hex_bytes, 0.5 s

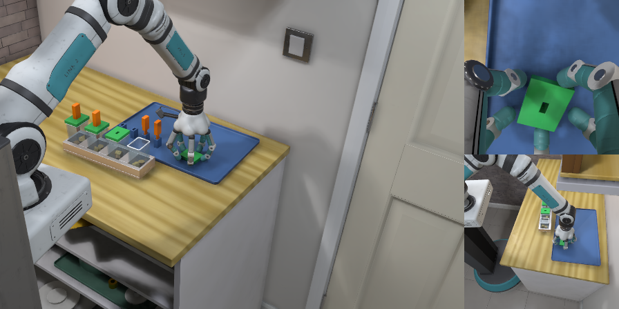R -55 870 1270, 0 100 -1, 94 0 35, 60, tips 0 -38 146, 36 -12 146, 22 31 146, -22 31 147, -35 -12 146. Base. Camera 894, 4 56 83, 100 -8 0

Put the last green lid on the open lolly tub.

800800800800800800AEA80085180081C7FA8027CB7B48007F481780585D812801800800800
